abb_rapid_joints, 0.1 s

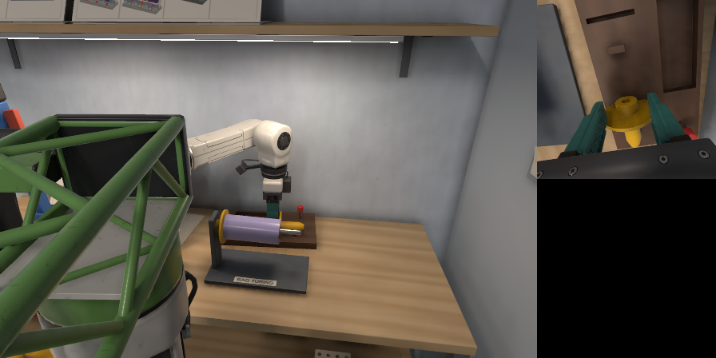R joints -20 97 90 66 -96 -93 48, 900 -160 77, 0 0 -100, 100 -6 0, 54. Torso joints 300. Base. Camera 37 -165 589, 91 2 -42, 2 -100 0
MoveAbsJ [-20.4,96.6,90.1,65.9,-95.7,-92.6,47.5], vmax, fine, tool0;
g_MoveTo 54.4;
Set_torso [299.9];
Set_base [0.0,0.0,0.0];

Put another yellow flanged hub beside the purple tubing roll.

MoveAbsJ [-20.6,95.3,92.2,66.8,-95.3,-90.1,47.1], vmax, fine, tool0;
